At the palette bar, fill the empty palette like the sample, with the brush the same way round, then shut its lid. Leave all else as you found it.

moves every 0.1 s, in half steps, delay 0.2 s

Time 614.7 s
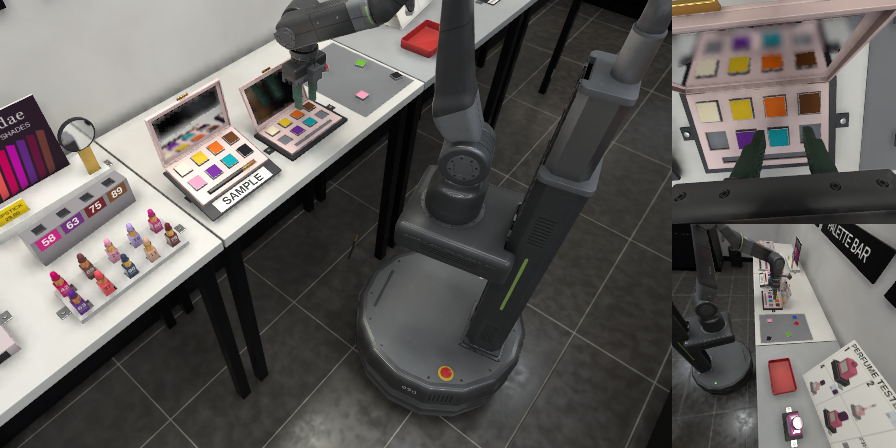C550 R488698522499600500566501575041e554589479

R592500561
R590502559
R585508556502498498500
R570516548
R552522537
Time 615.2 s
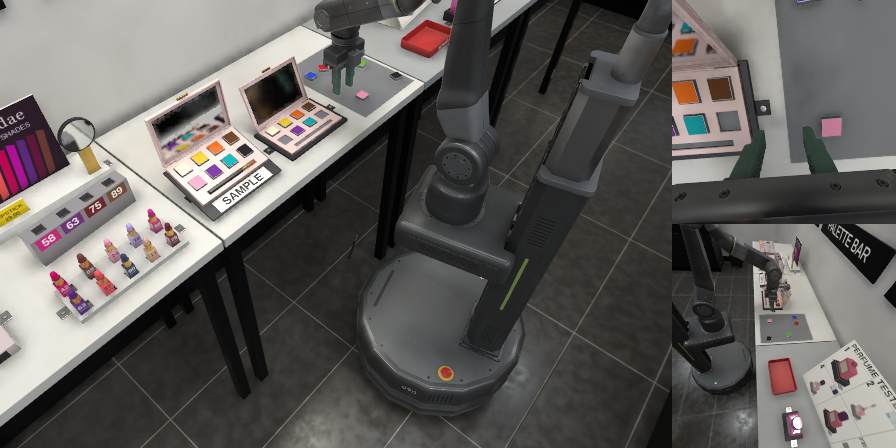C550 R512699539499600500566501575041e563588481

R530524522
R515522508
R504514501
hold
hold
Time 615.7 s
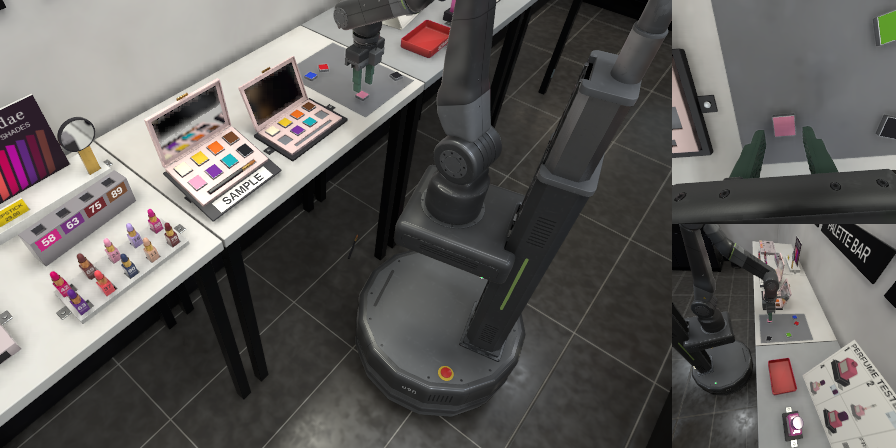C550 R522704546500600500566500575041e562588485

hold
hold
hold
hold
R500500498
hold
R500500498
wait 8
R500508498
R500518498
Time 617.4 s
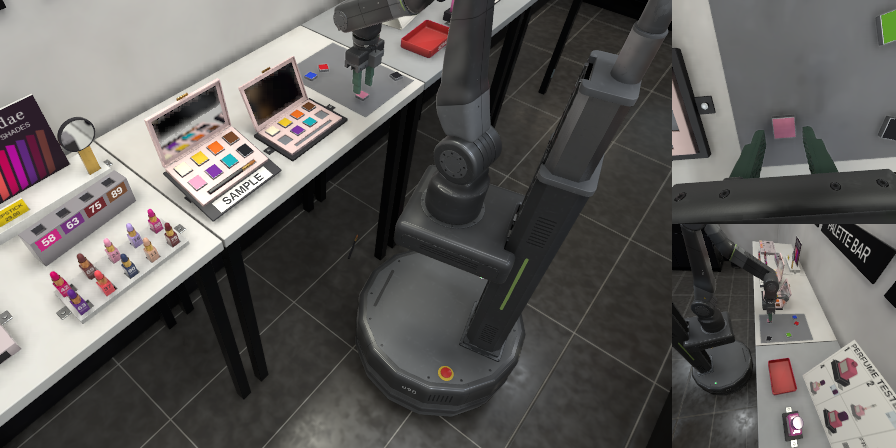C550 R522705546500600500566500575041e562589485

R500522500
R500522500
R502518500
R502510498
hold
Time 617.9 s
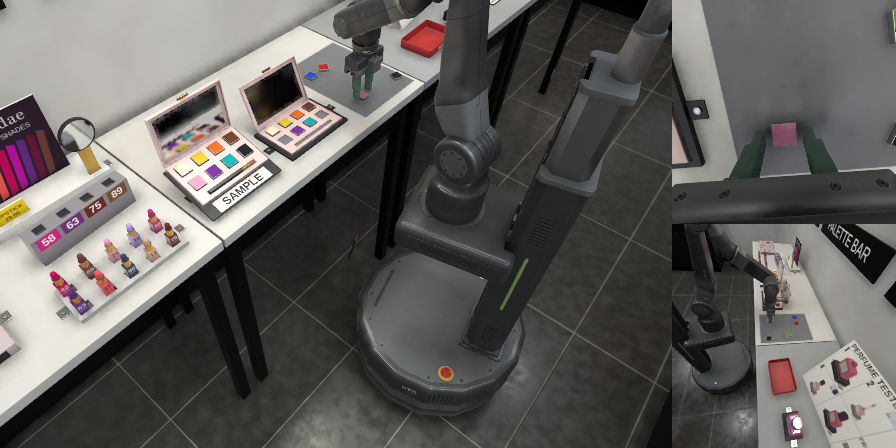C550 R522710546500600500566500575041e559589488

R500500500
R500500500500500500485
hold
hold
hold
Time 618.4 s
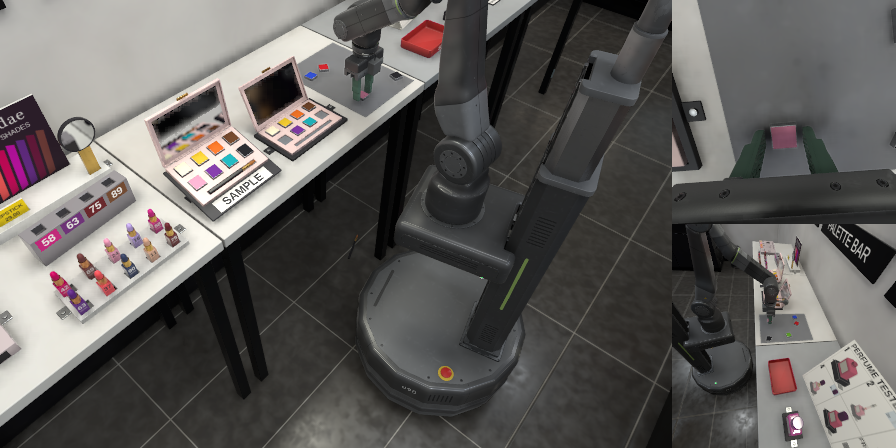C550 R522710546500600500566500575041e558590488

hold
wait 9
R500484498
R497468496
R483450482
R464442465
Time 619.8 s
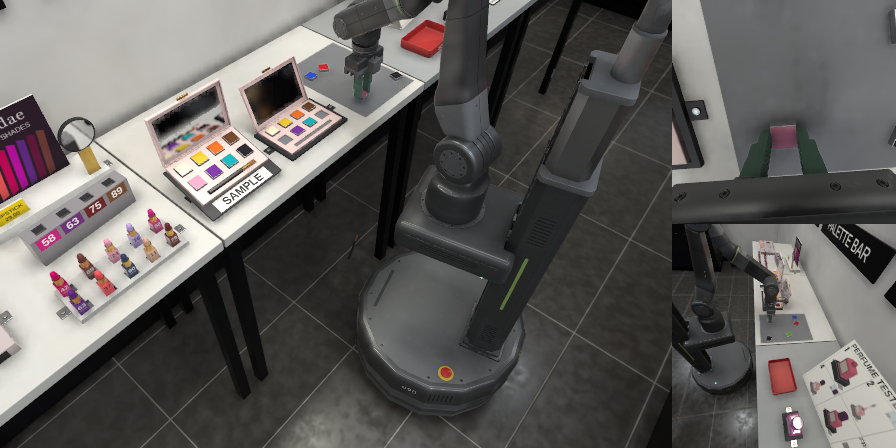C550 R521707545500600500566500575028e560589486

R445454444
R431478430
R422494425
R419498423
R419500423
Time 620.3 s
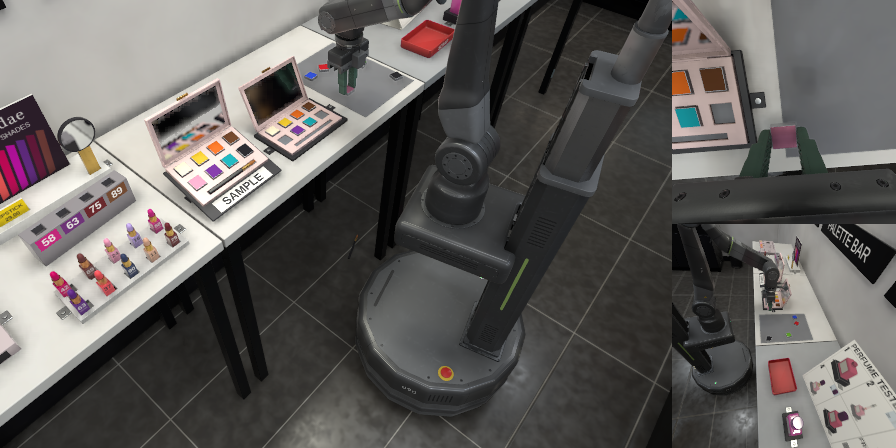C550 R506698531500600501566499575028e562588478

R421502423
R419502423
R419500423
R424504425500502500500
R429508430
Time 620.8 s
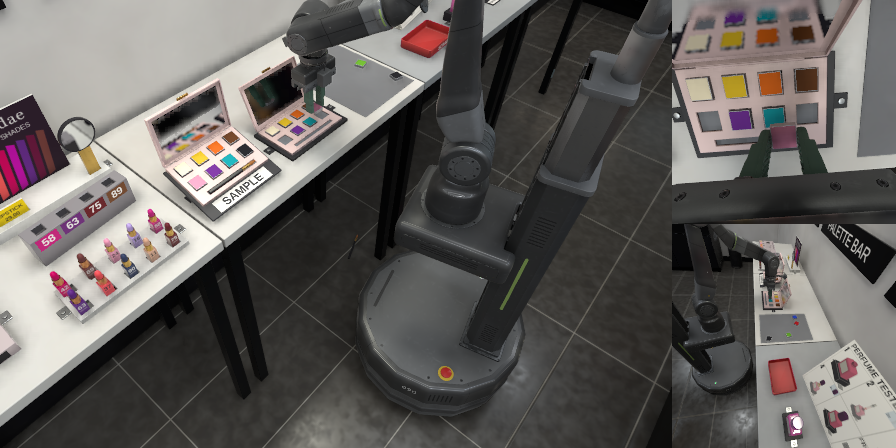C550 R485698510500600501566499575028e554589475

R441516442
R455522456498500502500
R474524474
R488520488
hold
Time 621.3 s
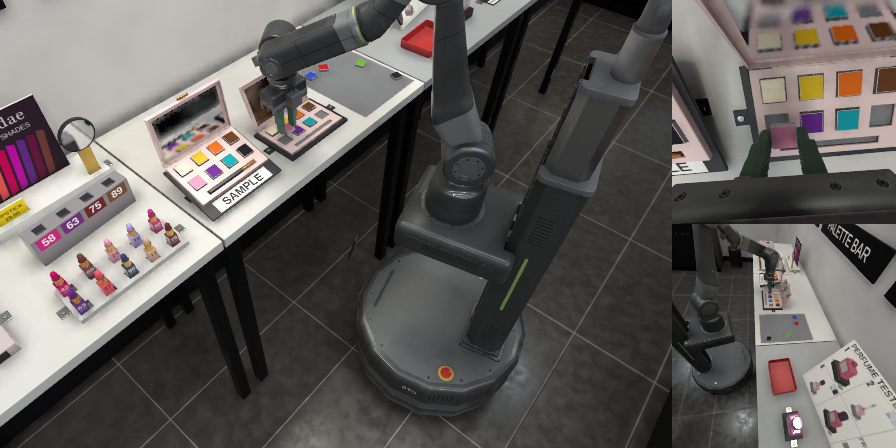C550 R471703496500600501566499575028e543592472

R502502500
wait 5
R502500502
hold
hold
R502498500
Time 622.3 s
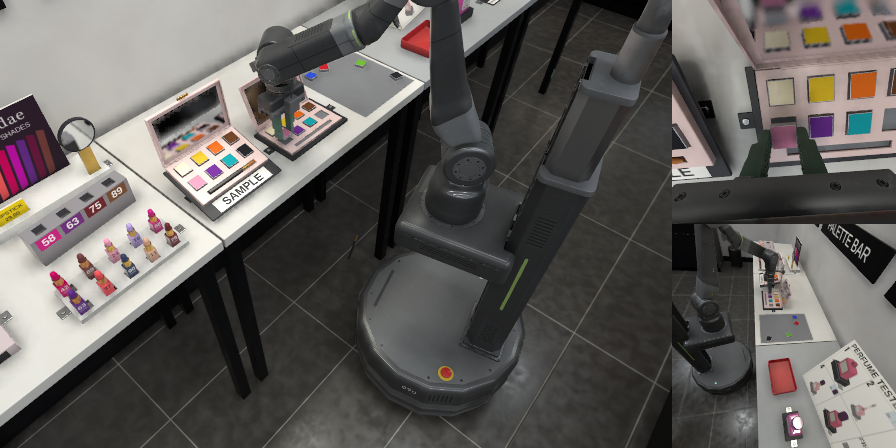C550 R470704496500600500566500575028e542592472

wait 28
R502508500
R502514500
R500514500
R502508500
R502504500
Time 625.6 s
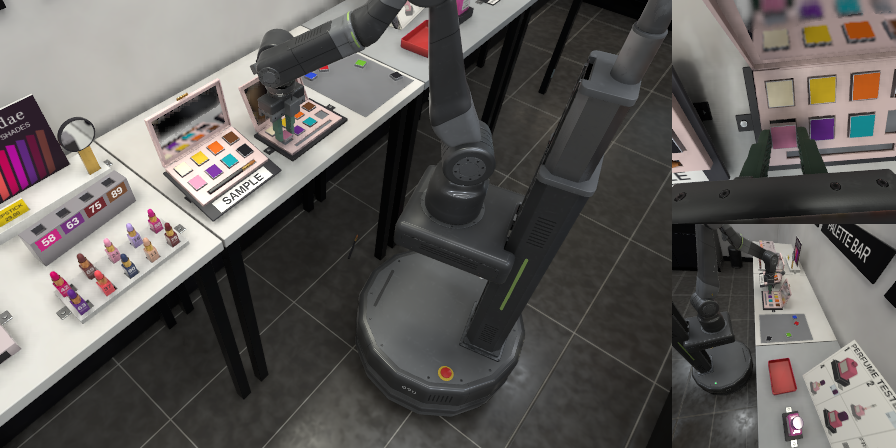C550 R470706496500600500566500575028e541593472

hold
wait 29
R502498502
hold
hold
R502500500
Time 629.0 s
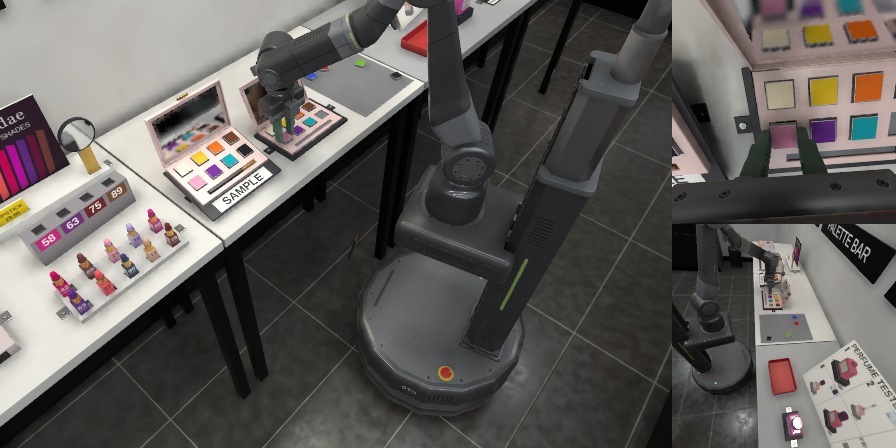C550 R470707496500600500566500575028e541593472

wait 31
R504498499
hold
R500500500
hold
hold
R502498500
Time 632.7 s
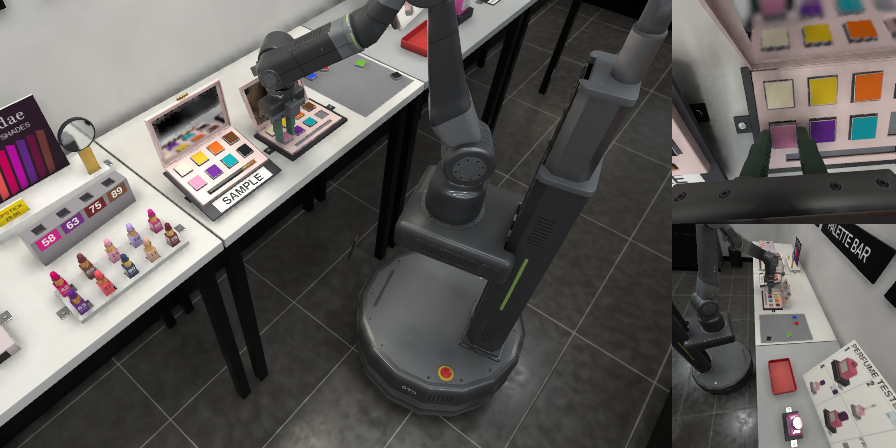C550 R470707496500600500566500575028e540593472

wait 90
R502500500
R502504500
R502510500500500500507
hold
hold
hold
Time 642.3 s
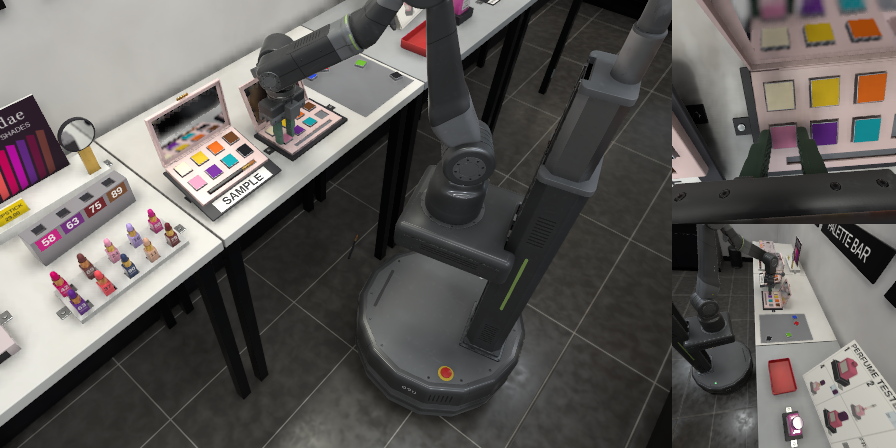C550 R471709496501600500566499575033e539593472

hold
hold
hold
hold
hold
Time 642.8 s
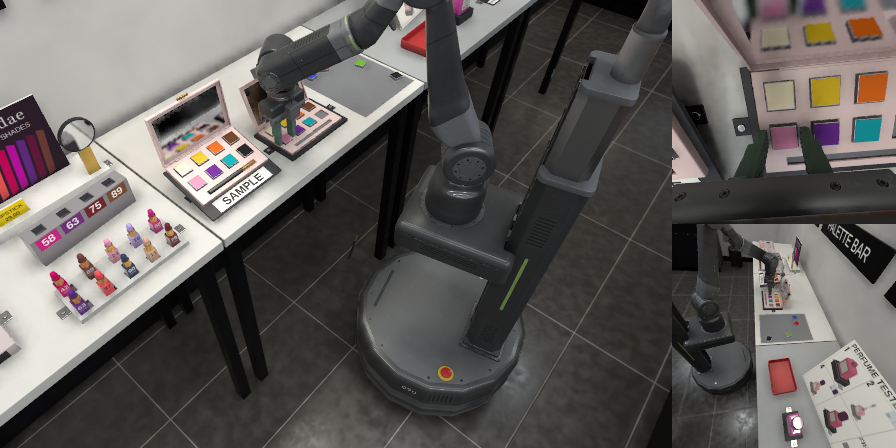C550 R470709496500600500566500575035e540593472

hold
hold
hold
hold
hold
